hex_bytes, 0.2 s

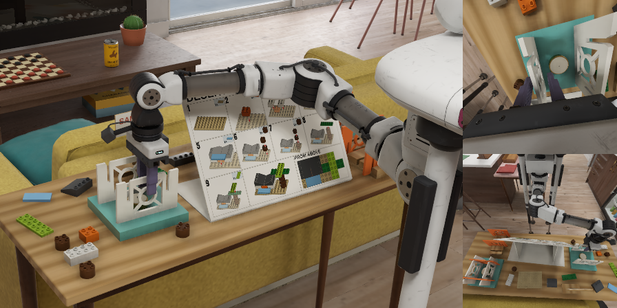R -153 834 1480, -1 100 0, -54 -1 84, 30. Camera 933, 2 45 89, 100 -4 0

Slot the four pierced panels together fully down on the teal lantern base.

803801702800800800B95
